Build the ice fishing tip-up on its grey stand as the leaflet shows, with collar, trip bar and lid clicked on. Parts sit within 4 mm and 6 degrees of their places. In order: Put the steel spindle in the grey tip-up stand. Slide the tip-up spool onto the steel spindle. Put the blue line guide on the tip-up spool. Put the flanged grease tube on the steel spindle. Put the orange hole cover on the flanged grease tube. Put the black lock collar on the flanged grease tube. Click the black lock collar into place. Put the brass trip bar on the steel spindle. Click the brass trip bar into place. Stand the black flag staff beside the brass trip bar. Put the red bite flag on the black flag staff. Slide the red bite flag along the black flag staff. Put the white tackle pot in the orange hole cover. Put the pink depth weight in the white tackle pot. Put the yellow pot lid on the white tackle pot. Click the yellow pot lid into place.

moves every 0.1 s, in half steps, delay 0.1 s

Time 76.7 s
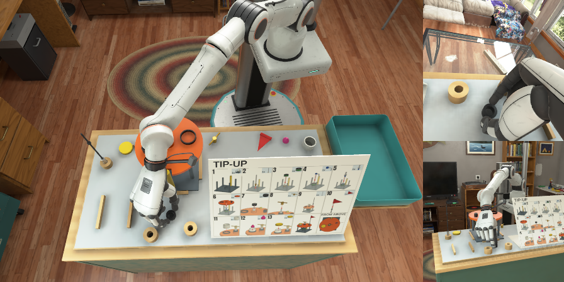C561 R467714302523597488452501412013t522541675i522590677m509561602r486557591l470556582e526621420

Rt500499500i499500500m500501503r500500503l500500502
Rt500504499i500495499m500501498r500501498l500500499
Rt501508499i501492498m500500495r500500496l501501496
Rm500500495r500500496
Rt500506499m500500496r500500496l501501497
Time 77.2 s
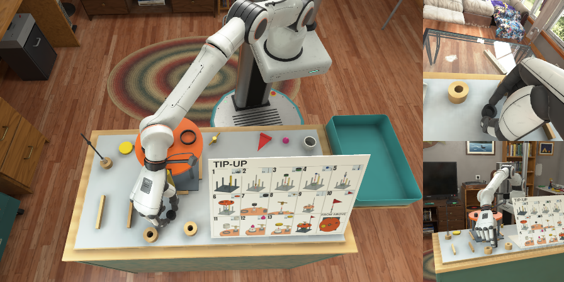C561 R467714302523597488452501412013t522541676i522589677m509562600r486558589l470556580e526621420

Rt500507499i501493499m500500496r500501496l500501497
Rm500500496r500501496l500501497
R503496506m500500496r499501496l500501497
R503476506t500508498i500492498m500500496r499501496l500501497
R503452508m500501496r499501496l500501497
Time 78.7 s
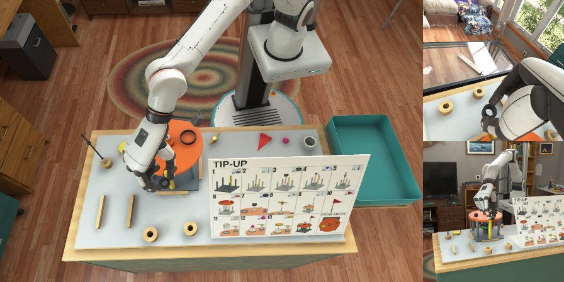C561 R466675317518596481427500432013t521542676i522589678m509564589r486561579l469560572e539592436

R503444542502522500500
R501450542502522500500
R501456544502522500500
R501460544502524500500
R501468544502524500500
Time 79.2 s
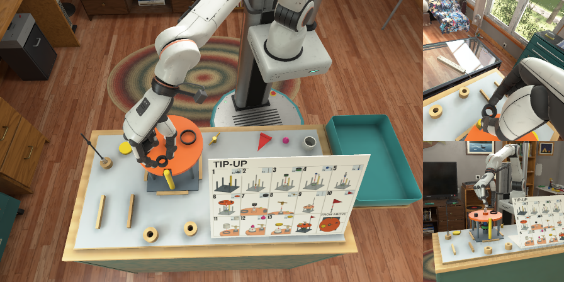C561 R466661328514596477414500449013t521542676i522589678m509564589r486561579l469560572e547582445

R501474544502524500500
R501478546502524500500
R503482546502524500500
R503488546502526500500
R501494546502526500500
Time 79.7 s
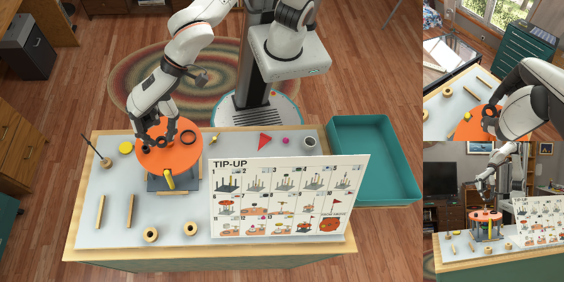C561 R466654340508596474404500473013t521542676i522589678m509564589r486561579l469560572e555576454

R502498548502526500500
R501502546502526500500
R503508540502522500500
R501518530504516500500
R500530520504510500500
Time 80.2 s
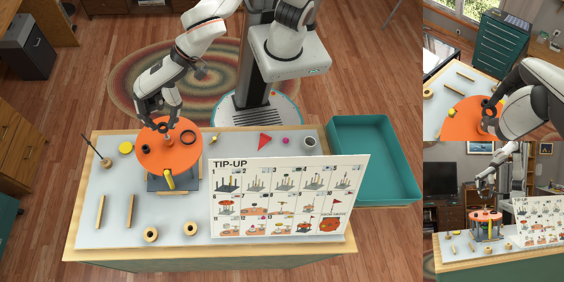C561 R466654350502596473400500493013t521542676i522589678m509564589r486561579l469560572e559573458

R501540512502506500500
R501528506
hold
hold
hold
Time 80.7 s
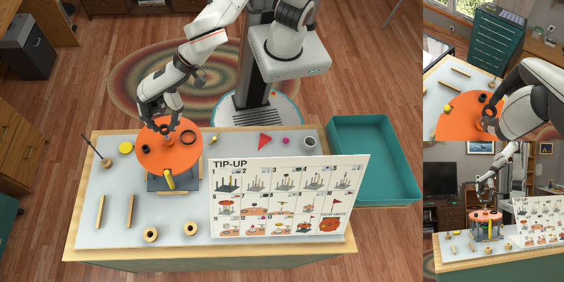C561 R466660352501597474400500497013t521542676i522589678m509564589r486561579l469560572e559574458

R502502504498500500500
R502506504496500500500
R503510506496500498500
R501518506496500498500
R500530504
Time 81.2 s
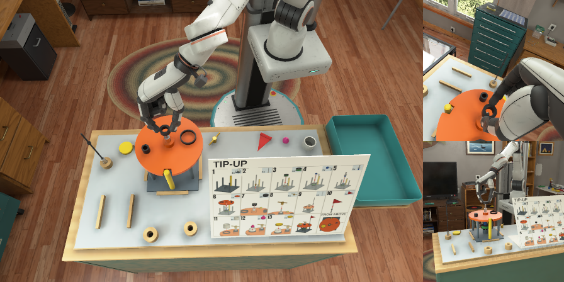C561 R466662352502596472400501497013t521542676i522589678m509564589r486561579l469560572e559573458

R500538502
R502534504
R500522504
R500514504
R500512504
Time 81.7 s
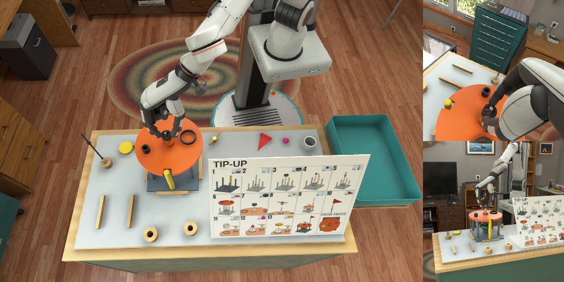C561 R466670352502596471400501497013t521542676i522589678m509564589r486561579l469560572e558574457

R502508504
hold
hold
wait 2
R500514504
R500526504
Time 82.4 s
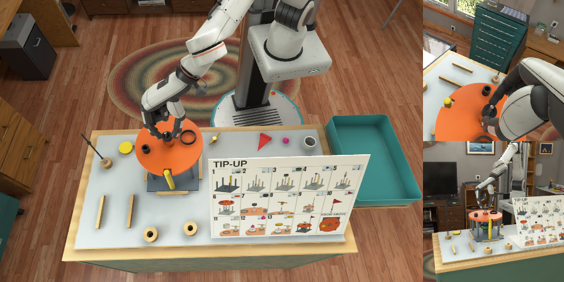C561 R466671352502596471400501497013t521542676i522589678m509564589r486561579l469560572e558574456

R500522504
hold
hold
Rt501506499i501494499
Rt500502500i500498500
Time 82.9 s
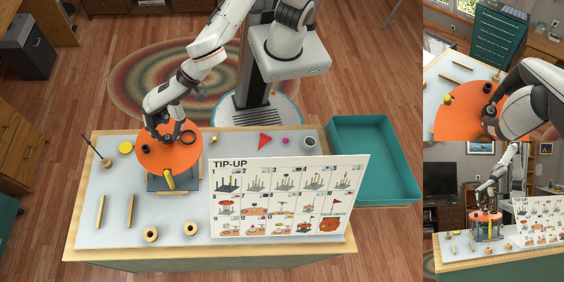C561 R466675352502596471400501497013t521542676i522589678m509564589r486561579l469560572e557575455

R502500502t500499500i500501500
Rt500499500
Rt500498500i500502500
Rt500498500i500502500
Rt500495500i500506500m500499502r500499502l500499502
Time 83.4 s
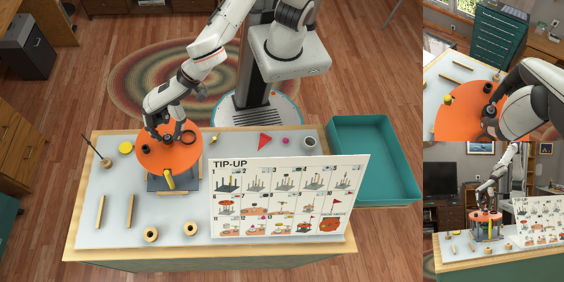C561 R466675352502596471400501497016t521540677i522591678m509564589r486561579l469560572e557575455

Ri500506500m500500503r500496505
Rm500499510r500498508l501497507
Rr500499506l502496506
Rt500499500m500501506r500500503l501498507
R500498502506500501500m500501505r500500503l501499506
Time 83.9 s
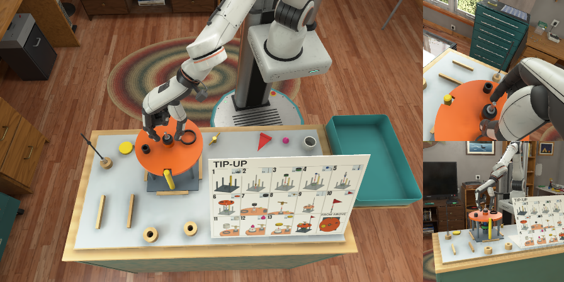C561 R466675352502596471400501497023t521535677i522598678m509562598r486558587l469556579e557575455

R502496502510500501500m500500503r500500503l500501504
R502494500512500501500m500500503r500500503l501500502
R502496500514500500500m500500503r500500503
R502496498516500500500r500500503
R502496498516500500500m500499502
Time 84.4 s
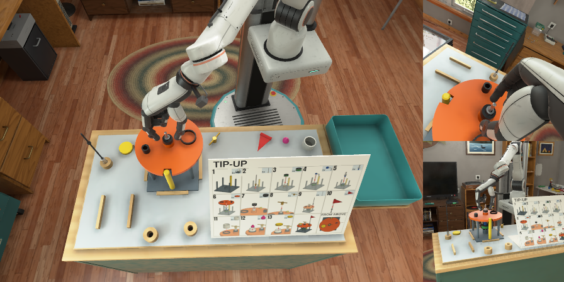C561 R466674352501598480400501498024t521534677i522599678m509562603r486557592l470555584e556576453

R502496500514498500500
R502496500514498502500m500500501
R502496500514500502500
R504496498512500501500
hold
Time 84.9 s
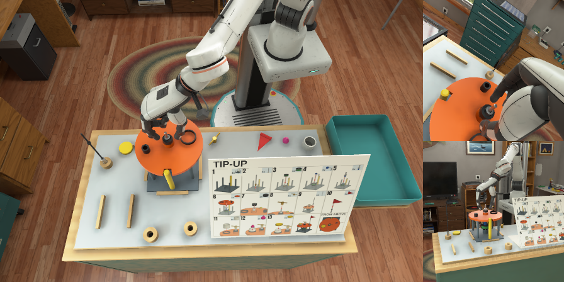C561 R466673352500600494400500497024t521534677i522599678m509562606r486558594l470555585e554579447

hold
hold
Rt500505500i499494500
hold
Rt500505500i500494500
Rt500504500i501493500
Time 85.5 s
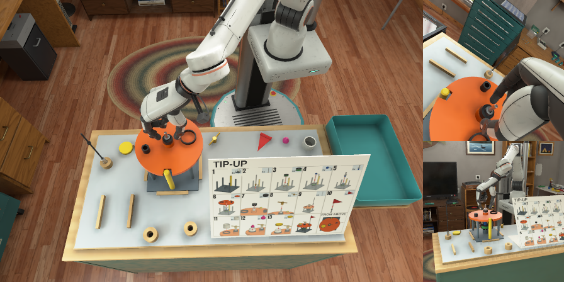C561 R466672352501600497400501497018t521538677i521594678m509562606r486558594l470555585e554579446

Rt500504500i501493500
Rt500504500i500493500
Rt500504500i500493500
Rt500504500i501493500
Rt500504500i501492499
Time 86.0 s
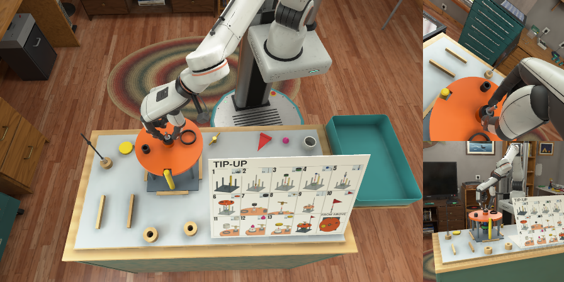C561 R466672352501600497400501497007t521544677i522585679m509562606r486558594l470555585e554579446

Rt500505500i501492499
Rt500503499i501494498m500500499
Rt501509497i502490496m500500496r500500497l500501497
Rt501515495i503485494m500499495r500500496l501500496
Rt501516495m500500495r500500496l501501496
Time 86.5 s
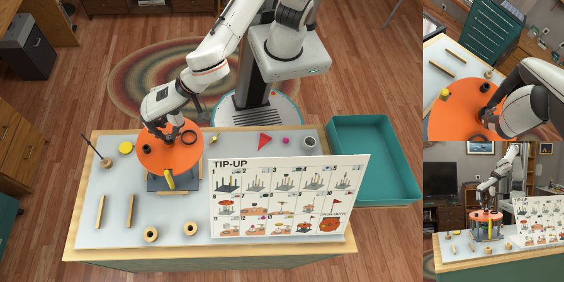C561 R466672352501600497400500497003t522546677i523580678m509562604r486558593l470556584e554579446

Rt501512497i502487496m500500495r500500496l501501496
Rt500507499i501492498m500500496r500500496
Rt500505499i500494498m500500496r500501496l500501497
Rm500501498
Rm500501500r499501500l500500501
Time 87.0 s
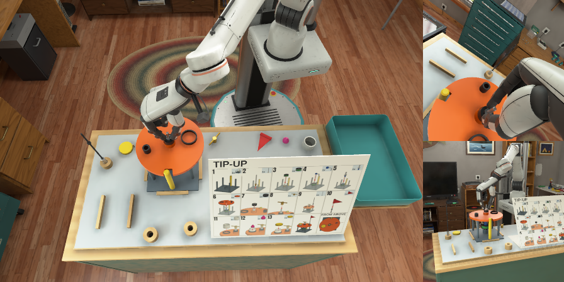C561 R466672352501600497400501497002t522547677i523579679m509562596r486558586l470557578e554579446

R500506504
R500516504
R503526506
R503536506
R503544506t500507498i501492498m500499501
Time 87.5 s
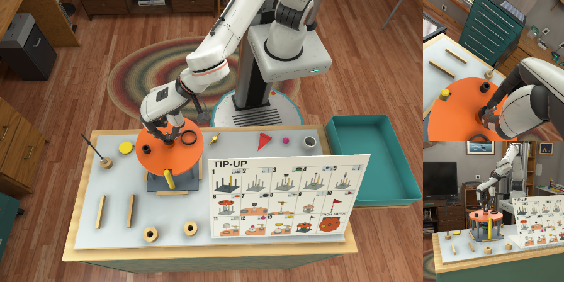C561 R466673351500600496400500497003t522546677i523580678m509563596r486558586l470557578e554579446

R505552507t500509498i501491498m500499500r500500499l500500499
R507556507t501510497i502490497m500500498r500501498
Rt501512497i502490497l501500498
Rt501513497i502489497m500501497r500501498l501501498
Rt501514496i502489496m500500497r500501498l501501498
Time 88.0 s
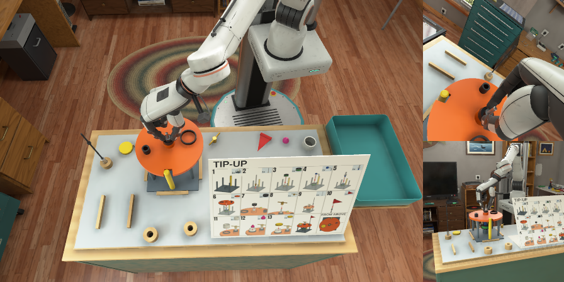C561 R465673351498600495400498497004t522544677i523578678m509563595r486559585l469557577e554579446

Rt501515496i502488496m500500497r500501497l500501498
R509558507t501516496i502487496m500500497l500501498
R509562507
Rt501517496i502486495m500501498r499501498l500500498
R509564507
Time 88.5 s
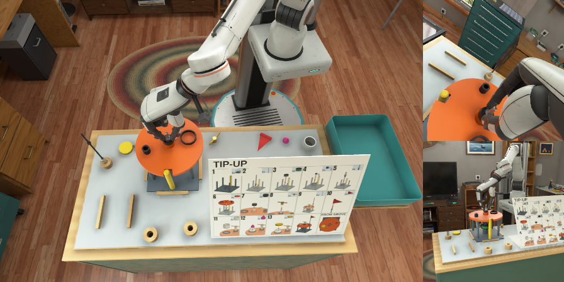C561 R465673351498600495400498497004t522544677i523577678m509563591r486560581l469559574e554579446

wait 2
R509546507
R507526505
R507510505
R505498505t501512497i502489497m500500499
R505496505t500503499i501496499
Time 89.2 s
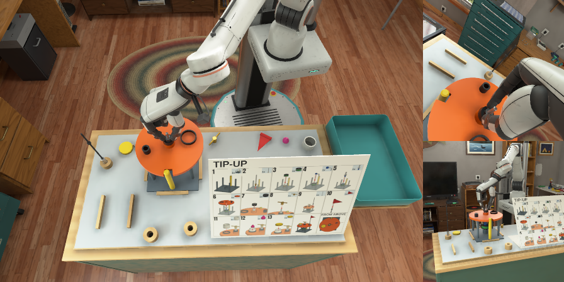C561 R466673351500600496400499497004t522546677i523579678m509564590r485561580l468559572e554580446

R503496506t500498500i500499499m500500501
Rt500497500i500500499m500500501
Rt500497500i500501499
Rt500497500i500502500
Rt500495500i499507500m500499502r500499502l500499502
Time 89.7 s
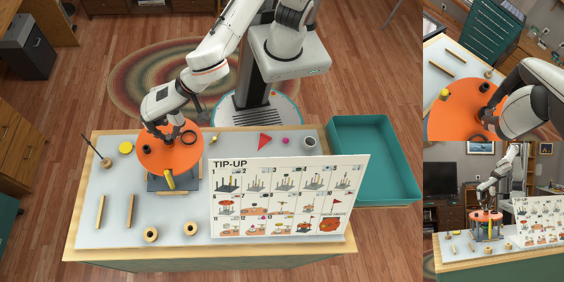C561 R466672352501600497400501497007t522544677i523581678m510564590r485561580l468559572e554579446

Rt500490500i498516500m500498506r500498506l501497504
Rt500491500i499516500m499501506r500499505l501498507
Rt500495500i499510500m499499508r500498509l501499505
Rt500501500i500502500m500499507
Rm500498505r500499506l501500502
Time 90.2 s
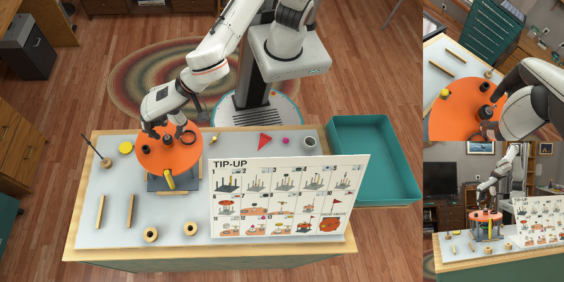C561 R466672352501600497400501497026t521533677i522598678m509564598r485558587l469556579e554579446

R502504502t500501500m500500503l501500502
R502514502m500500503r500500502l501500502
R500524504l501500502
R500518504l500500502
Rl500500502
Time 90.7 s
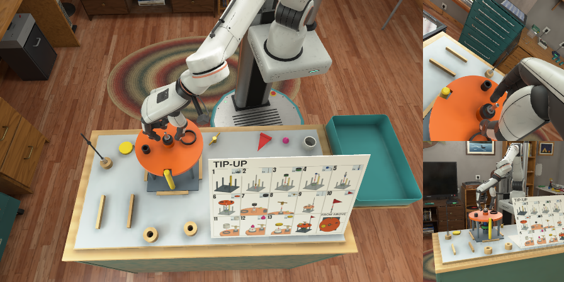C561 R466675352501600497400501497024t521535677i522598678m509562605r486557593l469556582e554580446

hold
Rt500503500i500498500
hold
Rt500507499i500493499m500500498r500500498l501500498
Rt500501500i500499500m500500501r501500500l501499501
Rt500504499i500495499m500500499r500500499l501500499
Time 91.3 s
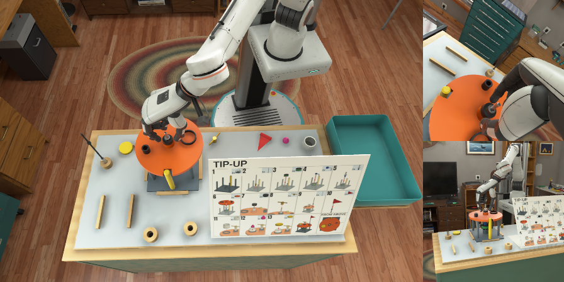C561 R466675352501600497400501497018t522538676i522596678m509562604r486557593l469556584e553580446

Rt500500501i499500500m499500502r500500501l500500501
Rt500502500i500497500l500500501
Rt500503501i500498501
Rt500504500i500497500
Rt499500500i500495500
Rt500504499i500495499m500501499r500500499l501500499
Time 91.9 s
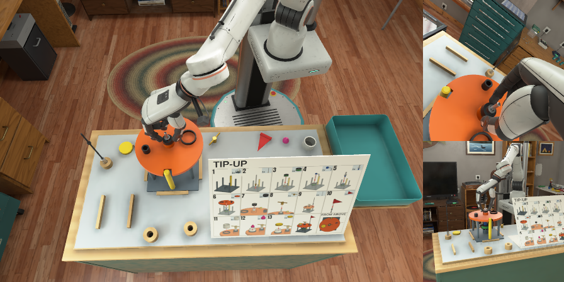C561 R466675352501600497400501497013t522542677i522592678m509561606r486557594l469555585e553580446

Rt501510497i501490497m500500496r500500496l501501496
Rt502516496i502487496m500500495
Rt501515496m500500495r500500496l501501496
Rt501515496i502486496m500500495r500500496l501501497
Rm500500496r500500496l501501497
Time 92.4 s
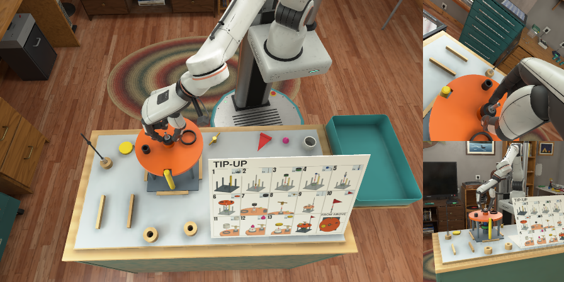C561 R466675352501600497400501497011t522543676i522590678m509562599r486557588l470557579e553580446

Rm500500496r500501496l500501497
Rm500500496r500501496l500501497
R502494504m500500496r500501496l500501497
R502490504m500500496r499501496l500501497
R500490504m500501496r499501497l500501497
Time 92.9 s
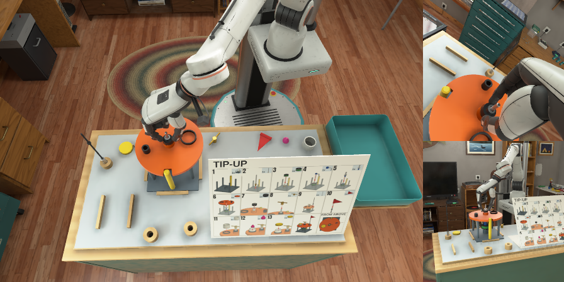C561 R466675352501600497400501497011t522543676i522590678m509562593r486558582l470558575e554580446

hold
Rm500502498r500502499
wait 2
R500498502
R500500500500502500500
R500506500
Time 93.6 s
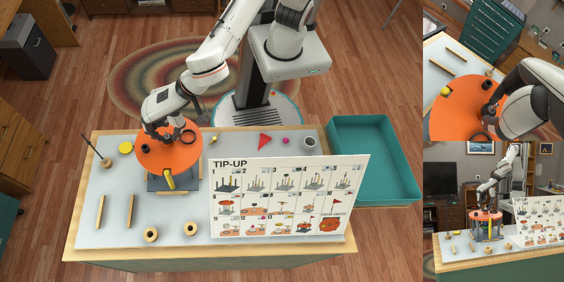C561 R466674352501600497400501497012t522543676i522590678m509564589r486560580l469559572e553580445

R502510502
hold
R502502504
hold
hold
hold
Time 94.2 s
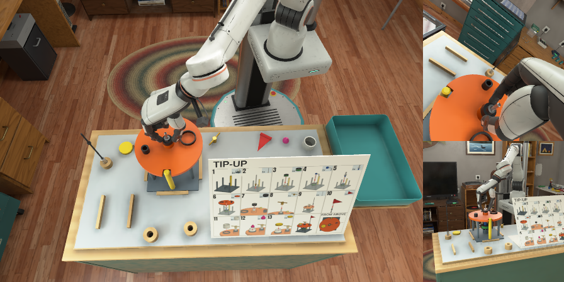C561 R466675351501600497400501498012t522543676i522590678m509564589r486560580l469559572e553580445

hold
R500504504
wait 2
Rt501511497i501490497
Rt500504499i500497499
Rt500499500i500501500
Rt500499500i500501500
Rt500498500i500501500
Rt500498500i500502500
Rt500493500i500506500m500499502r500499502l500499502
Rt500493500i500506500m500501505r500496504
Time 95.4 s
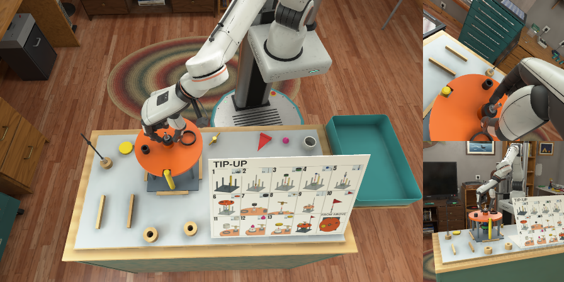C561 R466676351501600497400501498017t521540676i522594678m509564589r486560580l469559572e553580445

Rm500497511r500498508l501497507
Rm500497511r500499506l501498504
Rt500499500m500498506r500500504l501497505
Rm500500503r500500503l501498504
Rm500500503r500500503
